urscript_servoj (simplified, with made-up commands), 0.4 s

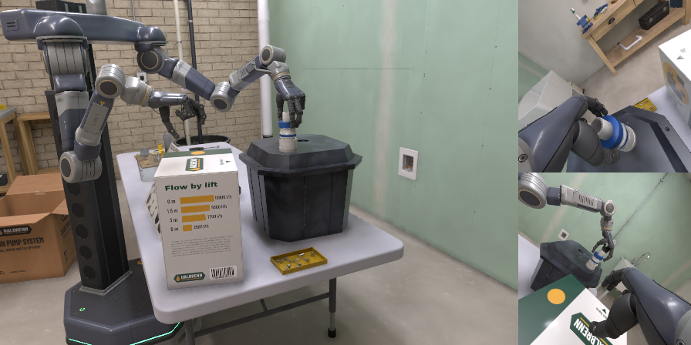R joints 43 14 -26 128 55 -91 -32, 420 -141 935, 30 29 -91, 66 63 42, 67, tips 15 6 125, 24 88 125, 7 87 125, -10 40 66, -21 39 59. L joints 19 63 -39 65 52 -81 -20, 641 113 914, 0 0 -100, -74 68 0, 66, tips 15 -6 124, 23 -87 126, 6 -87 126, -10 -40 63, -21 -39 58. Torso joints 510. Base. Camera 986 -1081 1107, -34 90 -28, 94 34 -4
right: servoj([0.7577, 0.2390, -0.4601, 2.2275, 0.9623, -1.5926, -0.5542])
right: rq_move(78)
right: set_thumb([0.015, 0.006, 0.125])
right: set_index([0.024, 0.088, 0.125])
right: set_middle([0.007, 0.087, 0.125])
right: set_ring([-0.010, 0.040, 0.066])
right: set_little([-0.021, 0.039, 0.059])
left: servoj([0.3289, 1.0981, -0.6870, 1.1331, 0.9074, -1.4082, -0.3485])
left: rq_move(80)
left: set_thumb([0.015, -0.006, 0.124])
left: set_index([0.023, -0.087, 0.126])
left: set_middle([0.006, -0.087, 0.126])
left: set_ring([-0.010, -0.040, 0.063])
left: set_little([-0.021, -0.039, 0.058])
set_torso([0.510])
set_base([0.000, 0.000, 0.0000])

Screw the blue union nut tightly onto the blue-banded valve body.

right: servoj([0.7576, 0.2391, -0.4602, 2.2262, 0.9622, -1.5920, -0.5548])
right: rq_move(77)
right: set_thumb([0.016, 0.005, 0.124])
right: set_index([0.024, 0.087, 0.126])
right: set_middle([0.006, 0.087, 0.124])
left: servoj([0.2301, 1.0559, -0.7763, 1.3012, 0.3440, -1.5473, 0.6276])
left: set_ring([-0.010, -0.040, 0.065])
left: set_little([-0.021, -0.039, 0.060])
